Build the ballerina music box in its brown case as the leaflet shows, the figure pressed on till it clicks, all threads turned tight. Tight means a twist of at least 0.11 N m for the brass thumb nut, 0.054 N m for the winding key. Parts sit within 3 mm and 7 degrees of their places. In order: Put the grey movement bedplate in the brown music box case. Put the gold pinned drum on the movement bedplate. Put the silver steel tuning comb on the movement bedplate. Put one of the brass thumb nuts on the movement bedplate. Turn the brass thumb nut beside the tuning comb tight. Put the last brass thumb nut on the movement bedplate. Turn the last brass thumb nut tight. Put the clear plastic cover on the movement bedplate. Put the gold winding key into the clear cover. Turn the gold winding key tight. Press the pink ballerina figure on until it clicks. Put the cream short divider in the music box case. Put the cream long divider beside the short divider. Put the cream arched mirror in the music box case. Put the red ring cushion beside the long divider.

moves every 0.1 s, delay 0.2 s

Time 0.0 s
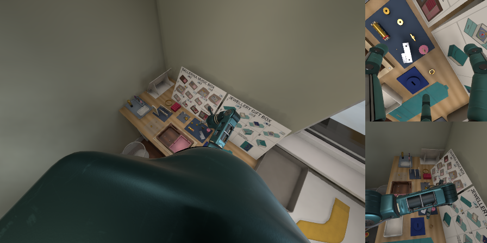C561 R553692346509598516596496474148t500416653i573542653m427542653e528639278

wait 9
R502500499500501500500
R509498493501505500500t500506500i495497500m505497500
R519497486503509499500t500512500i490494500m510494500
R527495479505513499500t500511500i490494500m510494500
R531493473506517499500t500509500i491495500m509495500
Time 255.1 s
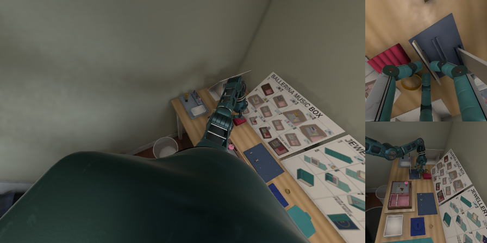C561 R578672356492600496416496554018t500483652i515508652m485508652e538612309

R500511500
R500508500
hold
hold
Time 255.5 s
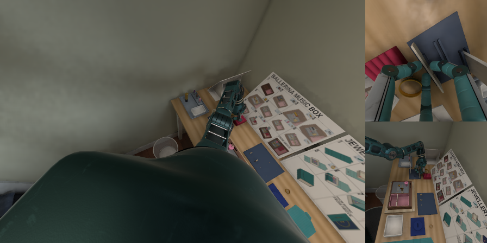C561 R578677356492600496416496554019t500482652i515509652m485509652e539612309

hold
R500501500t500505500i496498500m504498500
hold
Rt500505500i496498500m504497500
Rt500505500i496498500m505497500
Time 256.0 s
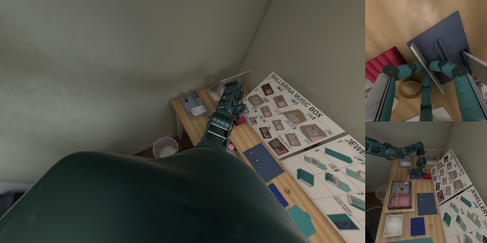C561 R578678356492600496416496554015t500484652i514508652m486508653e539611309

Rt500505500i496498500
Rt500505500i499500500m505497500
Rt500499500m505497500
R500500500t500502499i495497498m504498498
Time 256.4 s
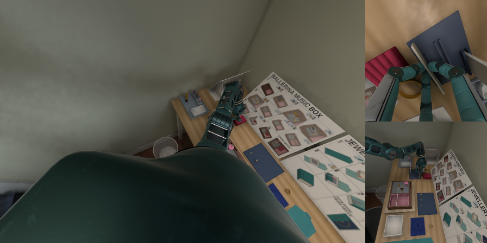C561 R578678356492600496416496554006t500490653i511506653m491505653e539611309

Rt500507496i488493494m509495494
Rt500513493i482489489m515491488
Rt500514492i480489487m517490487
hold
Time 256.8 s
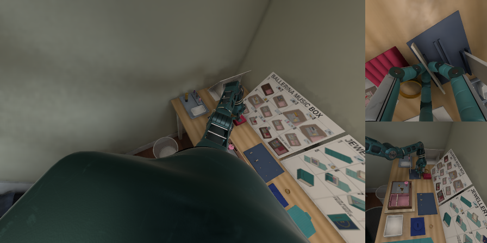C561 R578678356492600496416496554002t500492652i511506653m493504652e539611309

Rm516491489
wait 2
R500497500
R500491500e500491500
R500484500e500482500
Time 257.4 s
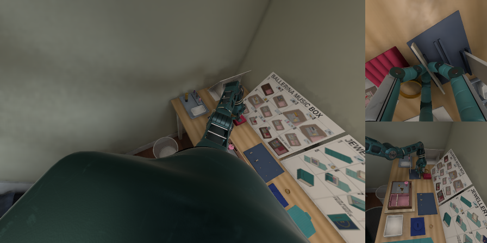C561 R578678356492600496416496554001t500493651i510506653m494503652e539611309

R500481500e500478500
R499485500e500484500
hold
R500498500
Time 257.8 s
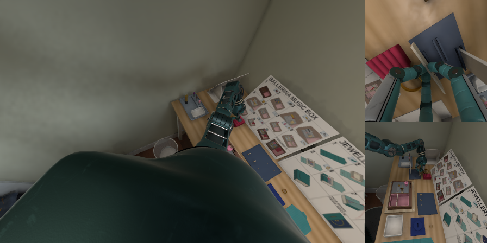C561 R578678356492600496416496554001t500493651i510506653m494503652e539612309

hold
hold
hold
R507490502506509498500
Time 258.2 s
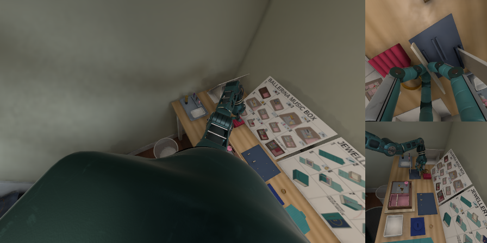C561 R578678356492600496416496554001t500493651i510506653m494503652e539611309

R514482504512517497500
R521481504517525495500
R526485503519529495500
R529488500520531494500
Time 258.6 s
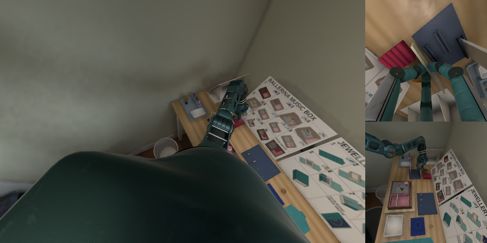C561 R582673358496600508425492566001t500493651i510506653m494503652e540613307

R531489498520532494500
R531488495520532495500
R531487491519532495500
R531487486519532495500
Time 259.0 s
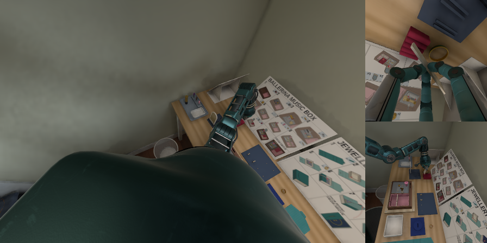C561 R595668358514593534459474588000t500493651i510506653m494503652e543618301

R531487483519533496500
R530487478518533496500
R530487475518534496500
R527488471517534497500
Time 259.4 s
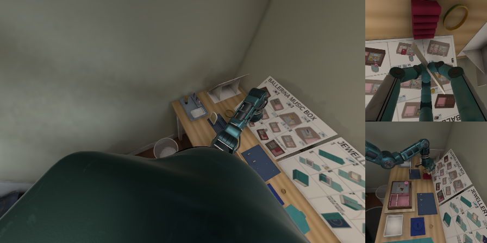C561 R609662353539580546499451587000t500493651i510506653m494503652e545623293

R525487468517534498500
R522488464517534498500
R519489461517534498500
R515490459517534499500
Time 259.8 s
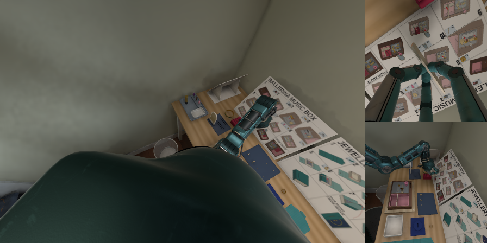C561 R620656340564567538535431563000t500493651i510506653m494503652e546627286

R512492457517534500500
R508494455517534500500
R504494454517534501500
R499496454517534502500
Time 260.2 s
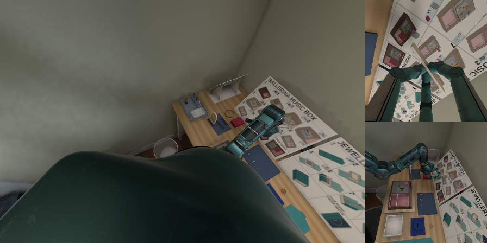C561 R627652322579559518555420522000t500493651i510506653m494503652e545632279

R496498454517535502500
R491500455516535503500
R487500456516534503500
R483502458517534504500
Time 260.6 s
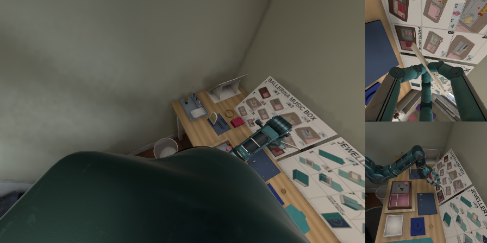C561 R626651302580560493556422473000t500493651i510506653m494503652e543636271

R480503460517534505500
R476504463517534506500
R472505466517533506500
R469506470518533506500
